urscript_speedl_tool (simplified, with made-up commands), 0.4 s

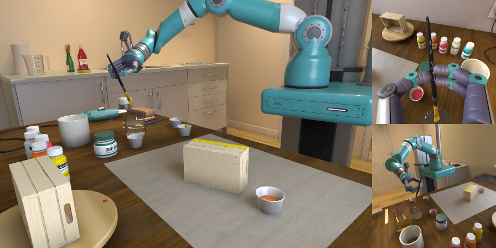R -214 53 757, -43 44 -78, -88 -1 48, 2, tips 0 -10 107, 10 6 109, -10 7 109. Camera 994, -1 27 96, 100 3 0

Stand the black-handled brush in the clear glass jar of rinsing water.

speedl(in_tool([-0.149, 0.002, 0.036, 0.00, 0.00, 0.00]), a=5)
rq_move(255)
set_thumb([0.000, 0.000, 0.000])
set_index([0.000, 0.000, 0.000])
set_middle([0.000, 0.000, 0.000])
